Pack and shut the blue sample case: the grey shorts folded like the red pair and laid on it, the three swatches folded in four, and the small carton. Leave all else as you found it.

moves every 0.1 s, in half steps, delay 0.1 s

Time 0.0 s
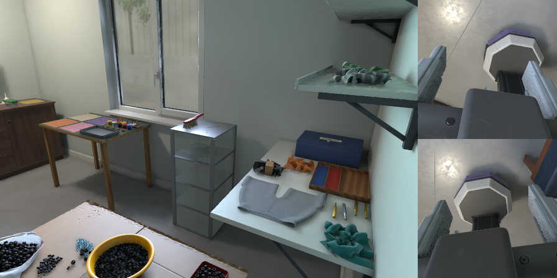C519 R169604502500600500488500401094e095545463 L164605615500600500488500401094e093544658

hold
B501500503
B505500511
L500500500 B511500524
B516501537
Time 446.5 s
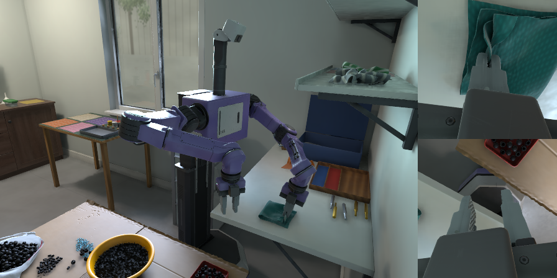C519 R521638441500600500403500474034e441561447 L584660466486598510418482555003e597597544

hold
hold
hold
L504500499500500500510
L505500496500500500512
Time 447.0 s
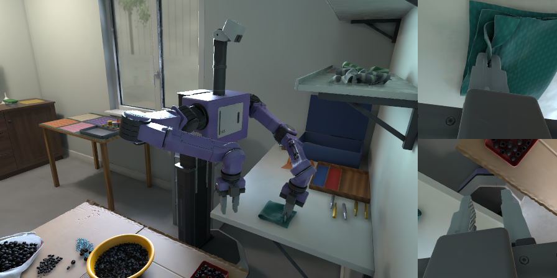C519 R521638441500600500403500474034e441561447 L584660466486598510419483555003e597597544

L507500496
L507500494500500500507
L509500495
L509500493
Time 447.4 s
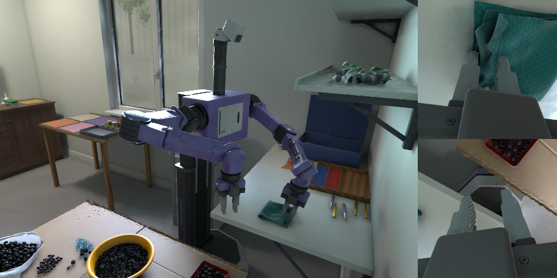C519 R521638441500600500403500475034e441561447 L585660465486598510419482555022e597597543

L516500489497500497500
L522500483493500491500
L530502481490500488500
L530498481490500488504
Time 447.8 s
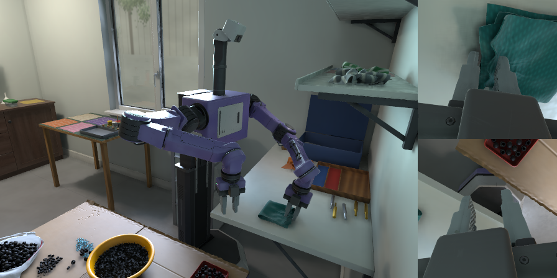C519 R521638441500600500403500474034e441561447 L588660463489599508418486556022e596596542

L523484485e499496496
L514466490497500497504
L507454494
L506450500499500498507
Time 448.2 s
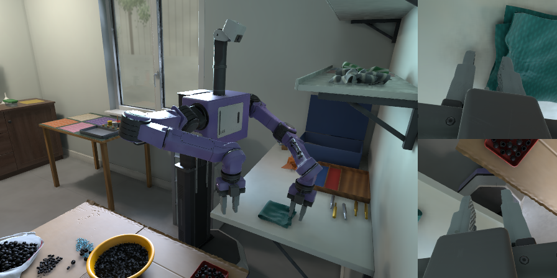C519 R521638441500600500403500474034e441561447 L592657461493600505418491556030e596594541

L503452520498500499500
L500456544495500497506
L497460563493500496500e576512566
L494460570492500494507
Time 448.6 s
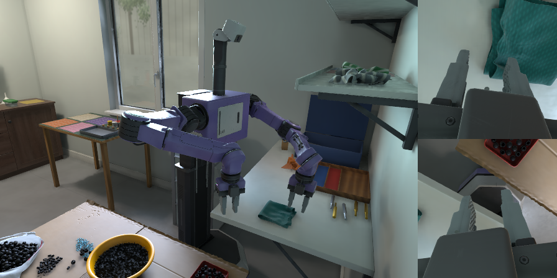C519 R521638441500600500403500475034e441561447 L592648464494600503418494556043e602592545

L493460572492500494500
L491462567495500495500
L494474547
L498488523500500500500
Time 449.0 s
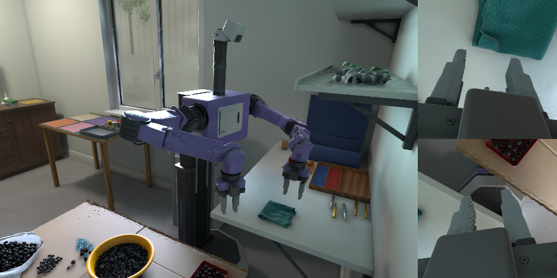C519 R521638441500600500403500474034e441561447 L591641477498600497417500556050e614592557

hold
hold
hold
L493518483501498504500
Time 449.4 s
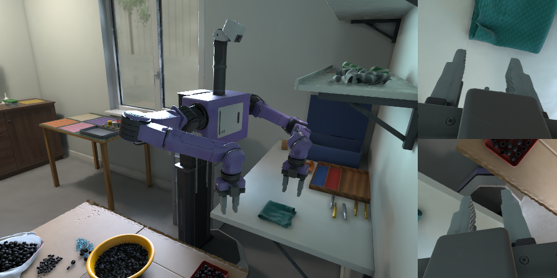C519 R521638441500600500403500475034e441561447 L591641478498600497417500556050e616592560

L487536468504498507500e470520473
L483554455505496511500e456528460
L482556451505496511497e451526458
L482556451505496511500e447520457
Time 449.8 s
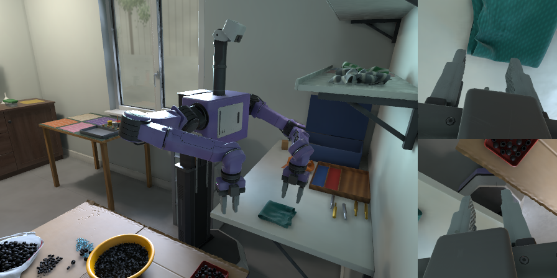C519 R521638441500600500403500474034e441561447 L589646474494600499417496555050e612594555

L483554455503496510500e447516457
L487556468e457518471
L496556485e473520485
L499544496e486518495
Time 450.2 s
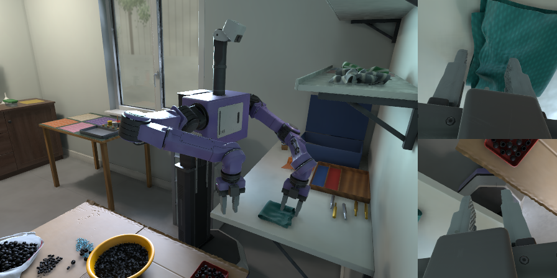C519 R521638441500600500403500474034e441561447 L586657465488599502416489553047e603597548

L502528499
L500514500
L500510500500500500492
L497508503503500503500
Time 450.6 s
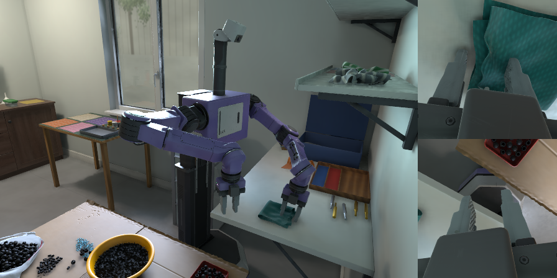C519 R521638441500600500403500474034e441561447 L586662465488599502416489553047e601600548

L493504504504500505492
L489504507505500509500
L488504508505500511490
L486506508508500514500
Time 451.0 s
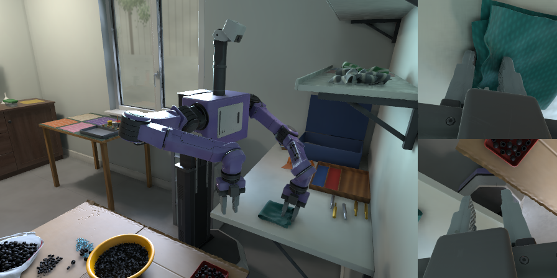C519 R522638441500600500403500474034e441561447 L586662466485599503416486553022e601600547

L486506508511500518492
L482506511515500523500
L486506510518500526493
L484506511514500521492
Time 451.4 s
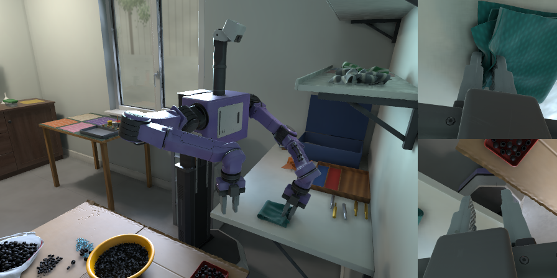C519 R521638441500600500403500474034e441561447 L584662467475596510418474552011e599599545

L486504510508500512495
L488506508503500503495
L491506507501500502495
L495506504
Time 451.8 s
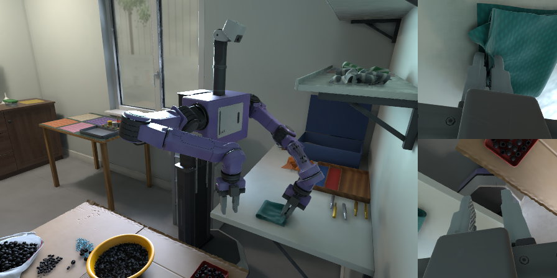C519 R521638441500600500403500474034e441561447 L582662468469594514420467550009e596598543

hold
hold
L491488505497498497500e513508511
L488472508493498491500e529506521
L488454508490500486500e536500525
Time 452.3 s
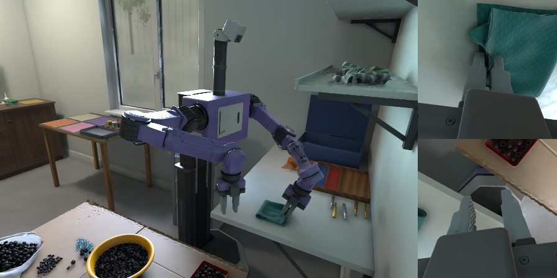C519 R521638441500600500403500474034e441561447 L582662468470594513420467551009e597599544

L490450509489500484500e535492521
L489448507491500484500e528488517
L491454507492500486500
L495466504
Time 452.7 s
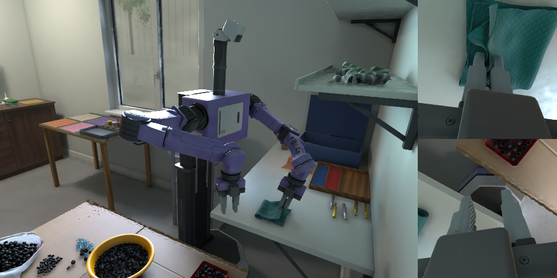C519 R521638441500600500403500475034e441561447 L580654469478597507417478552009e603598548

hold
L500496500500500500500
hold
hold
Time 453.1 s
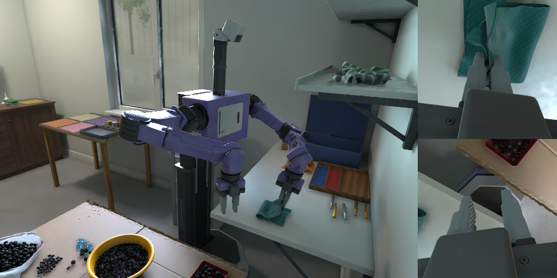C519 R521638441500600500403500474034e441561447 L579649470482598505417482552009e605597549

hold
L496474509498490494500
L493448519497478490500
L490426525496470487500e536466519
L491426527497468488500
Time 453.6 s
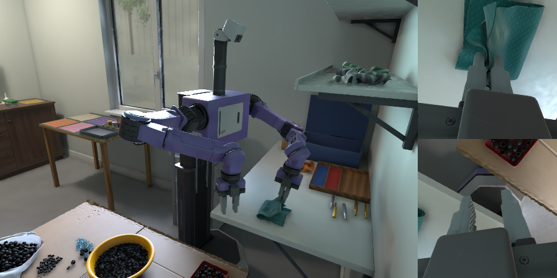C519 R521638441500600500403500474034e441561447 L578644471486599502412486546009e607595550

L490426525497468488500
L493426527497468488500
L500434531499466490500e527450513
L506442538500466492500
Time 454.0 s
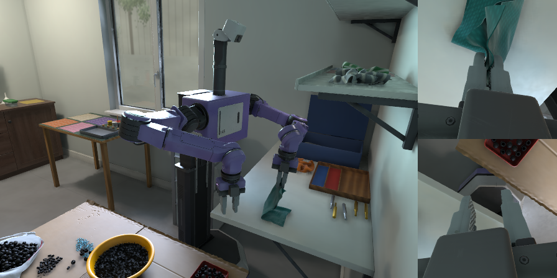C519 R521638441500600500403500475034e441561447 L577631476493600498404494528009e613587553

L511450540500466494500
L514450542500466492500
L516450541500466492500
L514450542502464493500e521448525
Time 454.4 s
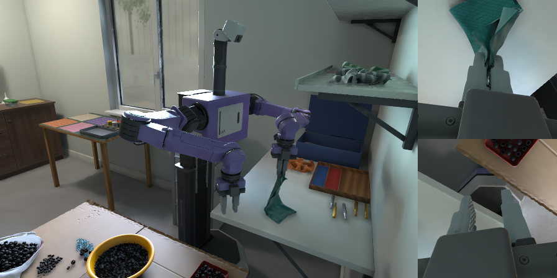C519 R522638441500600500403500474034e441561447 L579621483499600496400499507009e618578557

L514450542502466493500e517450524
L514452542502466493500
L514452542500466492500
L514452542500464494500
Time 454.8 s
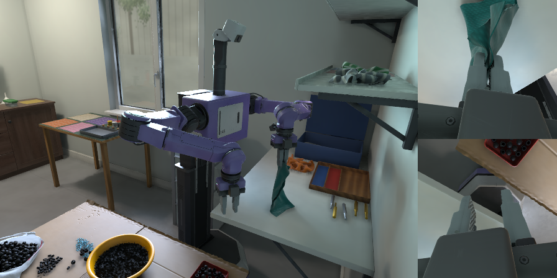C519 R521638441500600500403500475034e441561447 L581614489504600497401503489009e622569562

L514450542500464494500e508442529
L514452542502466493500e506446529
L522460550504466491500e508450537
L531472558506466490500e510454545
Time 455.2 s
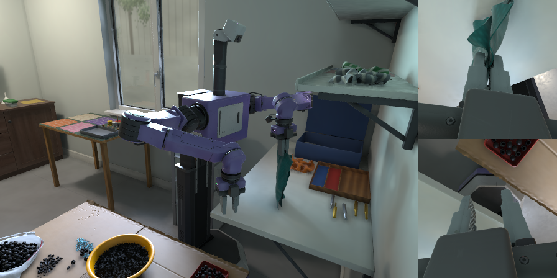C519 R521638441500600500403500474034e441561447 L583604498509600498407508465008e624559568

L537480567508466490500e510454551
L538482568508468490500e509458554
L540482568508468490500e507460554
L538482568508466490500e505464555
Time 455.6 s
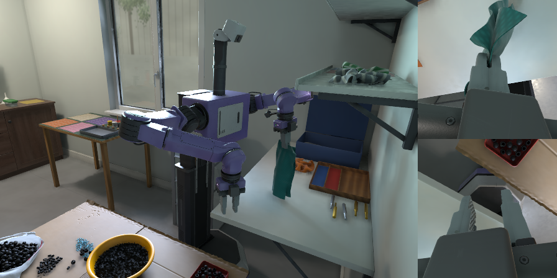C519 R521638441500600500403500474034e441561447 L589600509515599504417515447004e625551576

L538482568510466491500
L538482568509466489500
L540482568509466489500
L538482568508466490500e495470557
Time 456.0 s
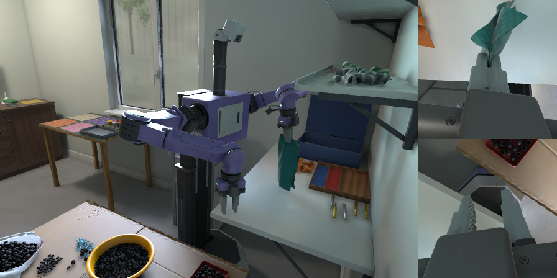C519 R521638441500600500403500474034e441561447 L596597521520597513430523432004e626544587

L538482568508466490500e495476557
L535484565508468490500e494480554
L525488545507478494500
L512494522
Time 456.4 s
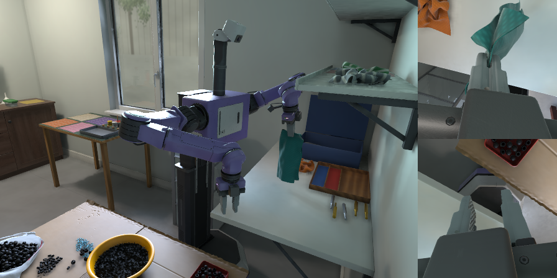C519 R521638441500600500403500474034e441561447 L602594533522595521447529420004e625539597

hold
hold
hold
hold
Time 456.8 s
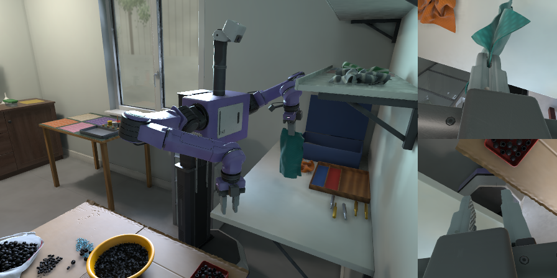C519 R521638441500600500403500475034e441561447 L603594534522595523449531419004e624538599

hold
hold
hold
hold
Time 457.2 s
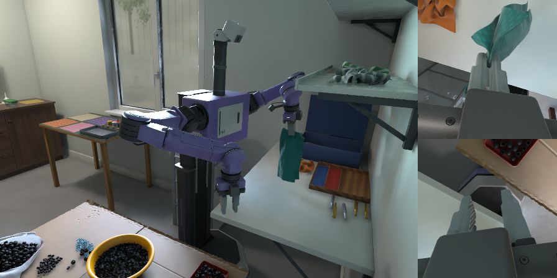C519 R521638441500600500403500474034e441561447 L603594535522595523449531420004e624538599

hold
hold
hold
hold
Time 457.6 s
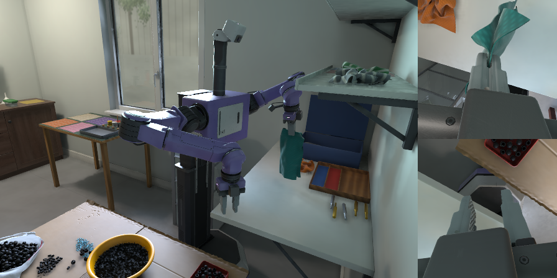C519 R521638441500600500403500474034e441561447 L603594535522595523449531420004e624538599

hold
hold
hold
hold
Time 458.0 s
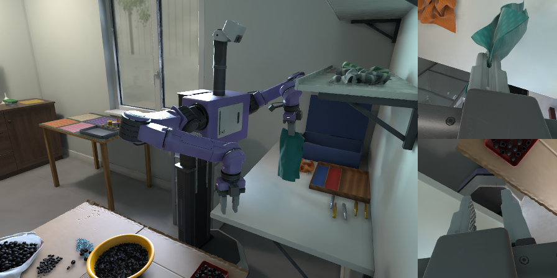C519 R521638441500600500403500474034e441561447 L603594535522595523449531420004e624538599

hold
hold
hold
hold
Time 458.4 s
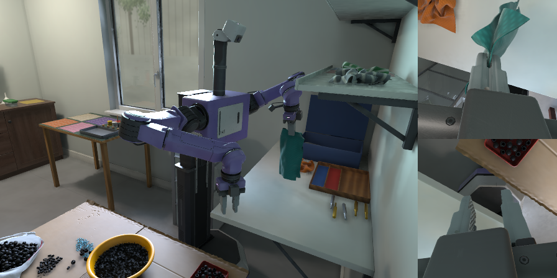C519 R521638441500600500403500474034e441561447 L603594535522595523449531420004e624538599

hold
hold
hold
hold
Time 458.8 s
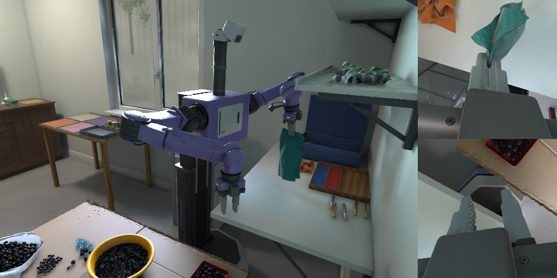C519 R521638441500600500403500475034e441561447 L603594535522595523449531420004e624538599

hold
hold
hold
hold
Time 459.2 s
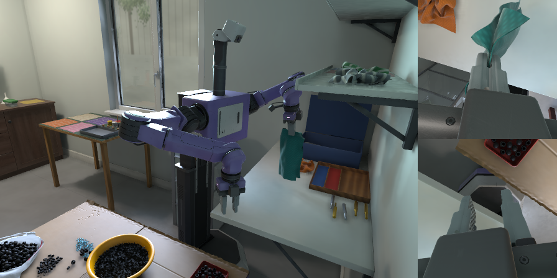C519 R521638441500600500403500474034e441561447 L603594535522595523449531420004e624538599

L535502501509502489500
L568504500519502480500
L595506499527502472500
L593504499528502474500e493490467
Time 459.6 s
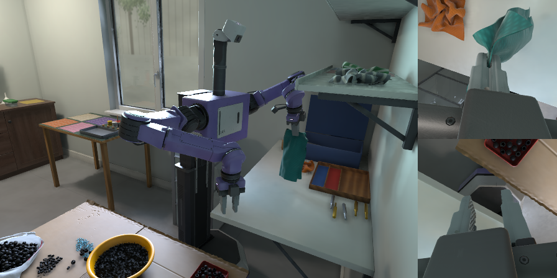C519 R521638441500600500403500474034e441561447 L608594535527593527450537422004e624537598

L566502500519504480500
hold
hold
hold
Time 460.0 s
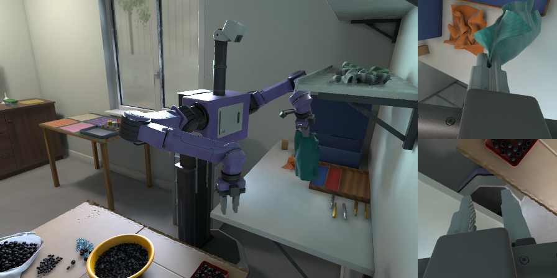C519 R522638441500600500403500474034e441561447 L621595535538584538455553428004e623536594

hold
hold
hold
hold
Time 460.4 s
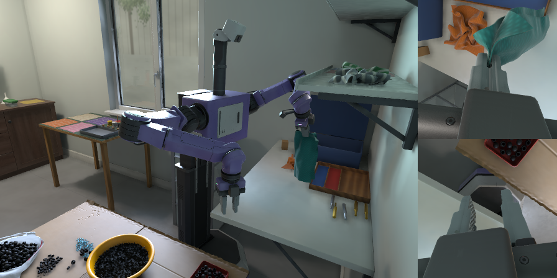C519 R521638441500600500403500474034e441561447 L620595535538584538455553428004e623536594

L526498503501500498500
L552498506503500497500
L573498509505500496500e505506517
L577500510505500496500e505508517
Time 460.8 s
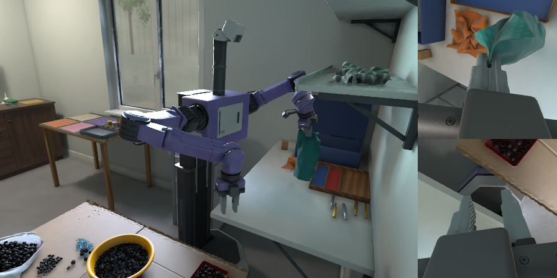C519 R521638441500600500403500475034e441561447 L626594535539584539455554429004e623537594

L577498510505502495500e504508515
L578498512e504506515
L583496521503502495500e507512525
L590496531503502495500e512522534
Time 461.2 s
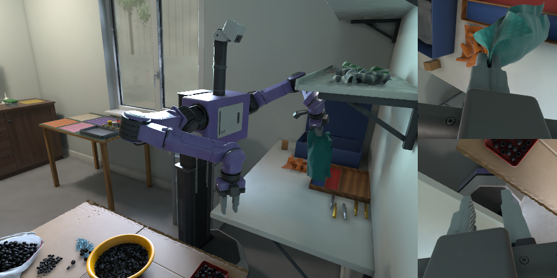C519 R521638441500600500403500475034e441561447 L640594537541582541456557431004e624538597

L594498540503502495500e516534541
L597498542503500495500e516538541
L597498542503500495500
L595498542
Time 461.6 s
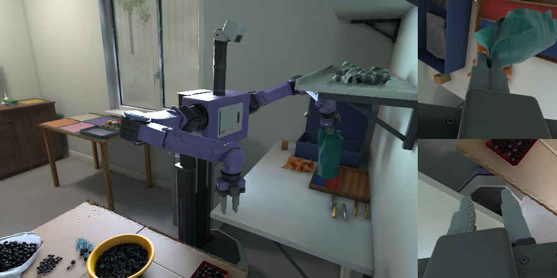C519 R522638441500600500403500475034e441561447 L656594544543580542457559432004e627543604

L589498552501502496500
L584498562501502498500e506540552
L580496571e504540553
L578496574501500498500e501538549
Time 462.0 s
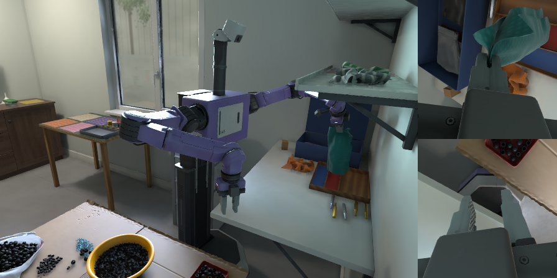C519 R521638441500600500403500475034e441561447 L672594554544579542457560433004e628550611

L578498574501500498500e498530544
L575498569503500497500e497528536
L553498548
hold
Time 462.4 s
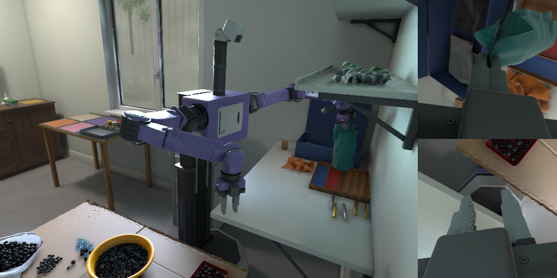C519 R521638441500600500403500474034e441561447 L685593567545578543458561433004e628556619

hold
hold
hold
hold
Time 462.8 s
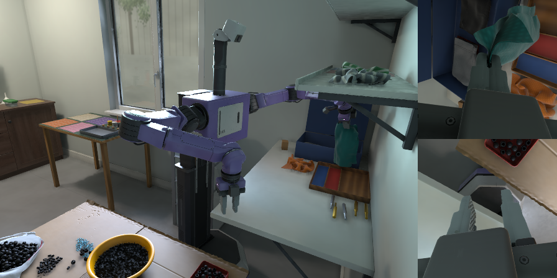C519 R521638441500600500403500474034e441561447 L687593568545578543458562433004e628557621

hold
hold
hold
L518498528
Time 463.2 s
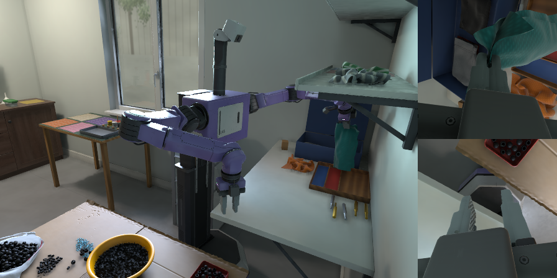C519 R522638441500600500403500474034e441561447 L687593568545578543458562433004e628557621

L539498560
L556498584499500498500
L558500590498502499500
L557498588
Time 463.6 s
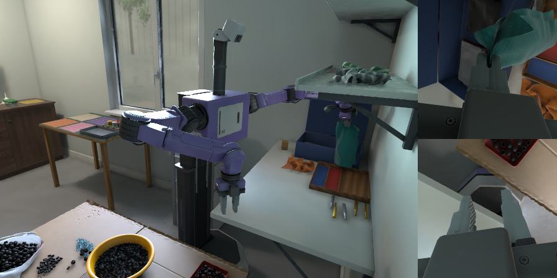C519 R521638441500600500403500474034e441561447 L694593578546578543458562433004e627559625

L557496586499502498500
L551496579
L548498576
L544500575e489518526
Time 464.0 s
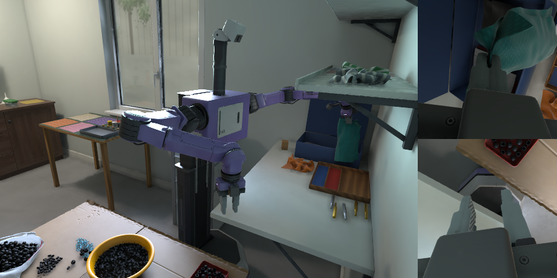C519 R521638441500600500403500474034e441561447 L703592593547578542458561433004e624561633

L543500573
L543500573
L543498571
L543498571
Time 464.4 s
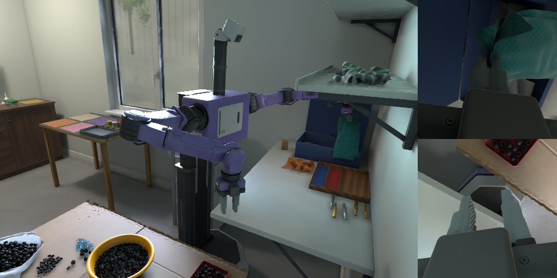C519 R522638441500600500403500475034e441561447 L711593606546578542458561433004e622564636

L540500570
L535500561
L528500550
L524500541
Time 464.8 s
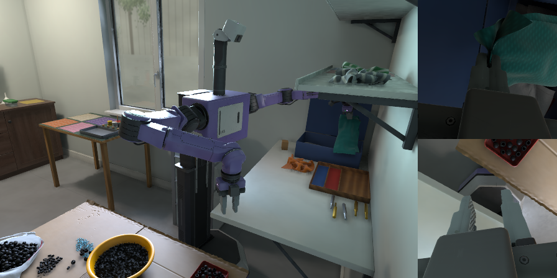C519 R521638441500600500403500474034e441561447 L718593618546578542458561433004e621564638

L523498537
L523498537
L520498534
L508500512
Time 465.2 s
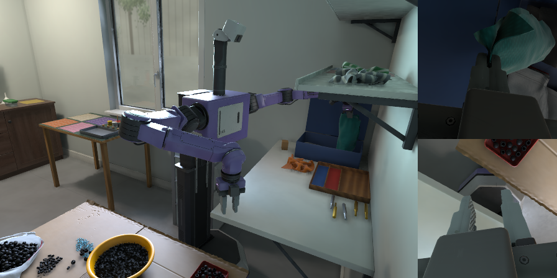C519 R521638441500600500403500474034e441561447 L722593625547578542458561433004e622564638

L492500486498500501500
L482500464
L478500458
L478502458
